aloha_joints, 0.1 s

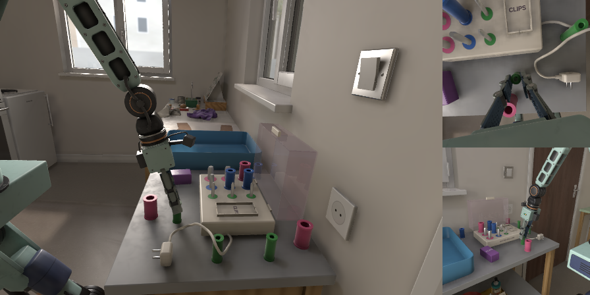R joints -16 20 -3 131 4 14 0, 445 100 60, 25 6 -97, 18 -98 -1, 24. Torso joints 300. Base. Camera 504 -469 415, 9 94 -32, 100 -8 5
[-0.285, 0.351, -0.052, 2.288, 0.069, 0.243, -0.008, 0.17, 0.300, 0.000, 0.000, 0.000]

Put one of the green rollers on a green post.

[-0.313, 0.292, -0.077, 2.274, 0.046, 0.312, 0.010, 0.14, 0.300, 0.000, 0.000, 0.000]
